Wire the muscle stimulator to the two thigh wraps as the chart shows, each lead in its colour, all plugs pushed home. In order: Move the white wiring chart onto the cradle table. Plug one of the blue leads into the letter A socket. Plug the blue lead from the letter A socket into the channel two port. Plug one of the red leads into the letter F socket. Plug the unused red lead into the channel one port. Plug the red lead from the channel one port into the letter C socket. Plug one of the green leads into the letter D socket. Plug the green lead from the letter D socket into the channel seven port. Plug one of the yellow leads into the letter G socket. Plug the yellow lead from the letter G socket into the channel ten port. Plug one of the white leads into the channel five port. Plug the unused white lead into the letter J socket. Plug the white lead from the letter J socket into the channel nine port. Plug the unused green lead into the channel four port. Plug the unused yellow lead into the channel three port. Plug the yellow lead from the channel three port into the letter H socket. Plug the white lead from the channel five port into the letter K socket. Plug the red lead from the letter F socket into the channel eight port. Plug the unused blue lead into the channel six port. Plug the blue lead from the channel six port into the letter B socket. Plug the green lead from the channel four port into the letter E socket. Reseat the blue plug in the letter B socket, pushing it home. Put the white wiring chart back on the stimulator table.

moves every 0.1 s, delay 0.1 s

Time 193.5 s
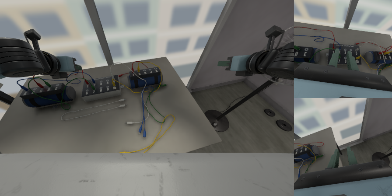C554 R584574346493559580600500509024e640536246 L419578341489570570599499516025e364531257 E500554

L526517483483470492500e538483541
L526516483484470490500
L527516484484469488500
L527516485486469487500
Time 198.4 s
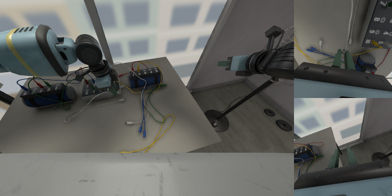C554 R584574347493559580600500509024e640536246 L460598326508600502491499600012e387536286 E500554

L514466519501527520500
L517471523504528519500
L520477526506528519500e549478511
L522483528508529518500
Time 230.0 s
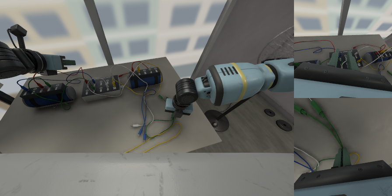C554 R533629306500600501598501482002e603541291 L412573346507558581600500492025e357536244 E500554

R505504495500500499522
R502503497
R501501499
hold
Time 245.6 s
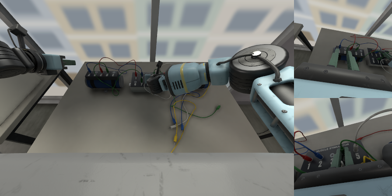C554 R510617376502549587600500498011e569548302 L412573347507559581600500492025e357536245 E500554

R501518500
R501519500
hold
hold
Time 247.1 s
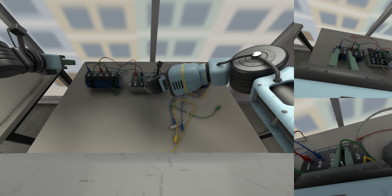C554 R510617376502549587600501498011e569548302 L412572346507559581600500492025e357536244 E500554

hold
hold
R500499496
R499495488500499501500
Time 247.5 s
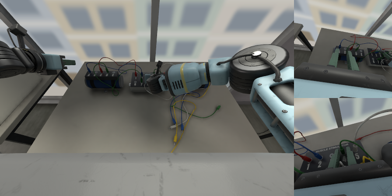C554 R510617376503549587600500497021e569548302 L412573346507559581600500492025e357536244 E500554

R500485476499500501503
R503473465497501500500e515472497
R505463459492502500500e516463495
R510458459486504500500e520457491
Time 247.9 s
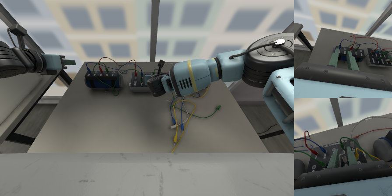C554 R511608364503552585600500497024e573541301 L412572346507559581600500492025e357536244 E500554

R515462456481506501500
R519475450477506502500
R521489443475507503500
R521497441474507503500
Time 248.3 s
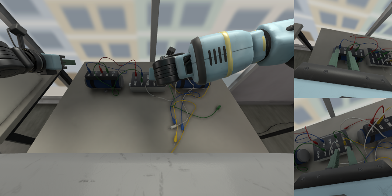C554 R518594343507575566599501489024e583525297 L412572346507559581600500492025e357536244 E500554

R521502439473507504500e526494488
R521504439473507505500e527497487
R521506438473508505500
R521509438473508506500
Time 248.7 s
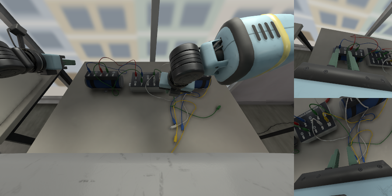C554 R527594317507594532598501478024e596522291 L412572346507559581600500492025e357536244 E500554

R519516441475507507500
R517527445476507507500e529524488
R513536456478506506500e523527491
R507542472483505506500e515530495
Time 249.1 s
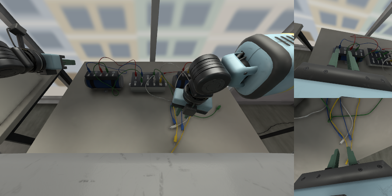C554 R535602292499600497595500468024e609529285 L412572346507559581600500492025e357536244 E500554

R503538485488503504500
R502526493493502502500
R500514497497501501500
R500506498
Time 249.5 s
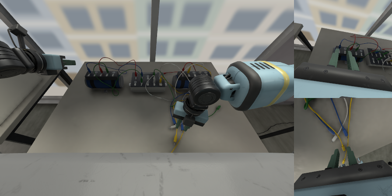C554 R536616286493598481593500464024e613540284 L412573347507559581600500492025e357536244 E500554

hold
hold
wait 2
R498504498496500502500
R496510495491499504500
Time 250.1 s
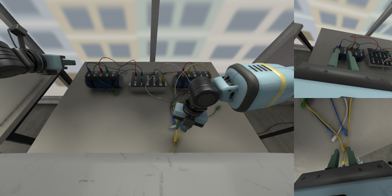C554 R536617286493598481593500464024e613541284 L412573347507559581600500492025e357536244 E500554

R494516490484498506500
R492518487479497508500
R492519487477497508500
R493519488479498507500e491525505
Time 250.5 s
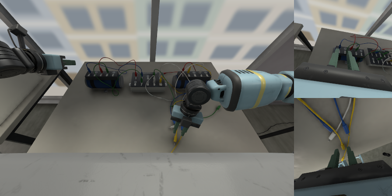C554 R534623282486590460594500467024e613549285 L412573347507559581600500492025e357536244 E500554

R495518490487499505500e492517504
R497517493495499502500e495513502
R499512496
R499508497
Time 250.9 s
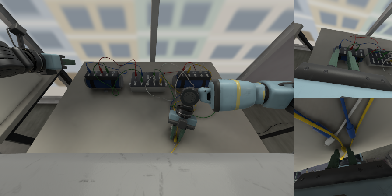C554 R532631277481579441595500469024e610558286 L412572346507559581600500492025e357536244 E500554

hold
R500508497500500500475
hold
hold
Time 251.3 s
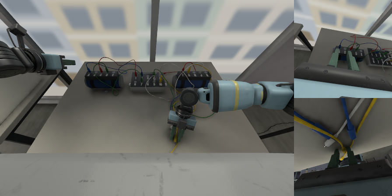C554 R531631277480578441595501469020e609558287 L412572346507559581600500492025e357536244 E500554

hold
hold
hold
hold
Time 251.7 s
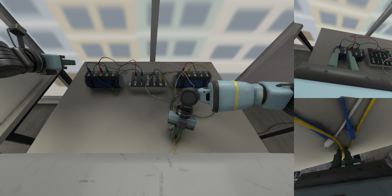C554 R531631277480578441595501469010e610558287 L412572346507559581600500492025e357536244 E500554

R500497500503500499500
R501484504507500498500
R502469509515500495500
R503460511521500493500e504459499
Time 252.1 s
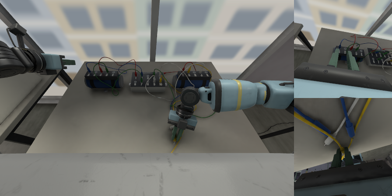C554 R531628278481581445595501469011e610556286 L412572346507559581600500492025e357536244 E500554

R501455516523500492500e500454500
R499453523522499492500e493456502
R493458533520497493500e485464506
R488465542519496494500e479470508
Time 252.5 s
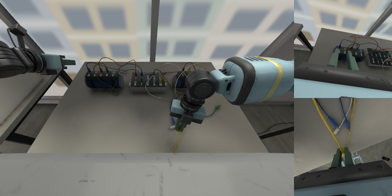C554 R532609285491596474595501470011e610537286 L412572346507559581600500492025e357536244 E500554

R484473551519496495500e475474510
R482481554519495495500e473481511
R480486557520494495500e470487512
R479490560521494496500e469489511
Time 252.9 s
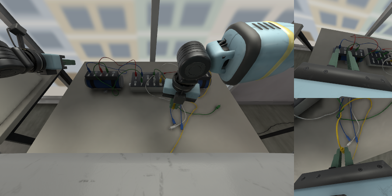C554 R525597306500600502597500477011e599526290 L412572346507559581600500492025e357536244 E500554

R479494561522494497500
R478496562522494497500
R478498562522494497500
R477499562523494497500e471504509
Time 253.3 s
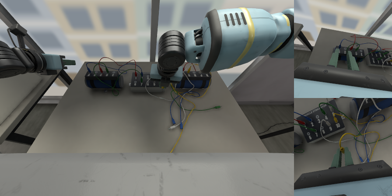C554 R516594333504594534599501485011e586524295 L412573346507559581600500492025e357536245 E500554

R477500561522493498500e470505508
R477503560521493499500
R479511556519494499500
R481520549517495499500
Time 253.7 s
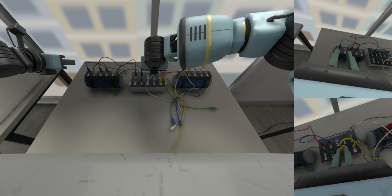C554 R506593359503578562600500495011e573526299 L412572346507559581600500492025e357536244 E500554

R487530533512497500500
R494536516507498501500
R499530505
R500520501e495510501
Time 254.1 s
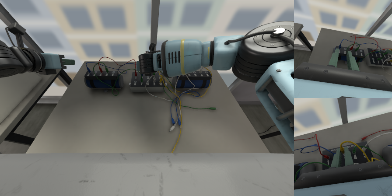C554 R500604374500566575600500499011e564538302 L412572346507559581600500492025e357536244 E500554

R500509500
hold
hold
hold
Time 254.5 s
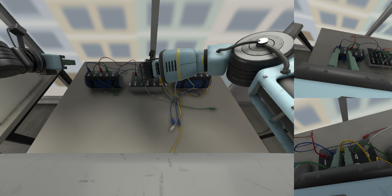C554 R500610375500565576600501500011e563541302 L412572346507559581600500492025e357536244 E500554

hold
hold
hold
hold
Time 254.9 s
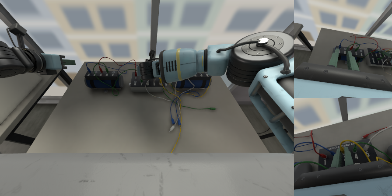C554 R500610375500565576600501500011e563541302 L412572346507559581600500492025e357536244 E500554

hold
hold
hold
hold
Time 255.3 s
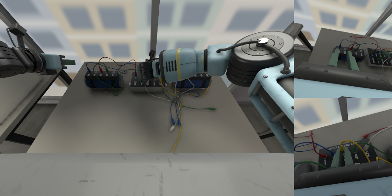C554 R500610375500565576600501500011e563541302 L412572346507559581600500492025e357536244 E500554

hold
hold
hold
hold
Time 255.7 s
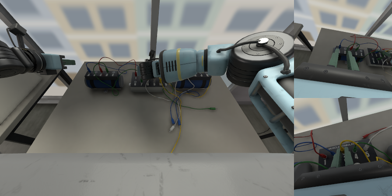C554 R500610375500565576600501500011e563541302 L412572346507559581600500492025e357536244 E500554

hold
hold
hold
hold
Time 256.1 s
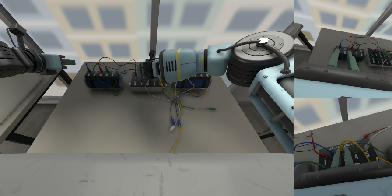C554 R500610375500565576600501500011e563541302 L412572346507559581600500492025e357536244 E500554

hold
hold
hold
R500502501
R500504501500500499500
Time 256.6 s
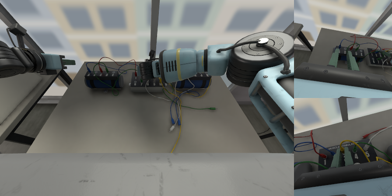C554 R500610375500565576600501500011e563541302 L412572346507559581600500492025e357536244 E500554

R500505502
R500505502
R500505501
R500505501
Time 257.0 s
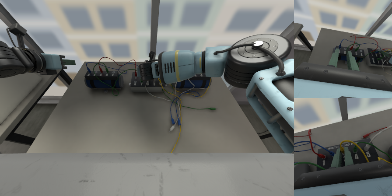C554 R500612375500565576600500500011e562542302 L412572346507559581600500492025e357536244 E500554

R500504501
R500504501
R500504501
R500505500
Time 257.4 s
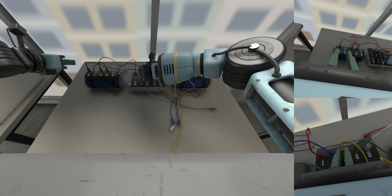C554 R500614376500565576600500500011e562544302 L412572346507559581600500492025e357536244 E500554

R500507500
R500510500
R500511500
R500512500
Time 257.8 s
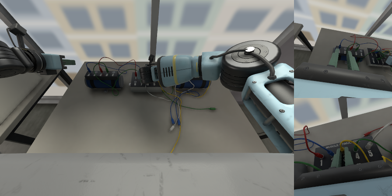C554 R500616376501565576600500499011e561546303 L412572346507559581600500492025e357536245 E500554

R501516500
R501518500
R500515500
hold
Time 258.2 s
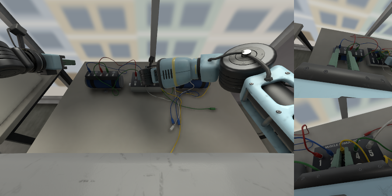C554 R500618377501563577600500499011e561547303 L412572347507559581600500492025e357536245 E500554

hold
hold
hold
hold
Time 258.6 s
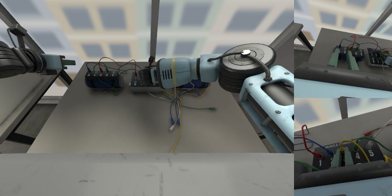C554 R500618377501563577600500499011e561547303 L412572347507559581600500492025e357536245 E500554

hold
hold
hold
hold
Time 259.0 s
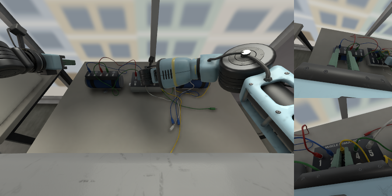C554 R500618377501563577600500499011e561547303 L412572347507559581600500492025e357536245 E500554

hold
hold
R500507499
R500500499
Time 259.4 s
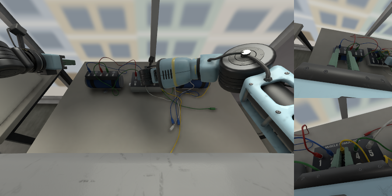C554 R500618377501563577600500499011e561547303 L412572347507559581600500492025e357536245 E500554

R500498499498500500500
hold
hold
hold
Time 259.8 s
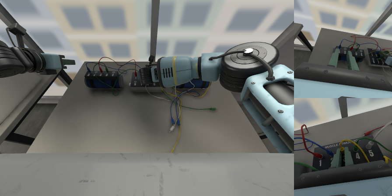C554 R500617376501565576600500499011e561547302 L412572346507559581600500492025e357536244 E500554

hold
R500498499500500500511
hold
hold
hold
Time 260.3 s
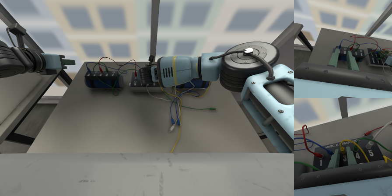C554 R500617376500565576600500499022e561546302 L412572346507559581600500492025e357536244 E500554

R501497497
R501493489
R501480480500500500503
R500464473499500500500e513467497
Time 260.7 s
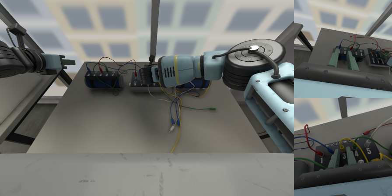C554 R500615373501565576600500499022e563545302 L412572346507559581600500492025e357536244 E500554

R500450471496500499500
R500443475492500499500
R500444481490500500500
R499448485491500500500
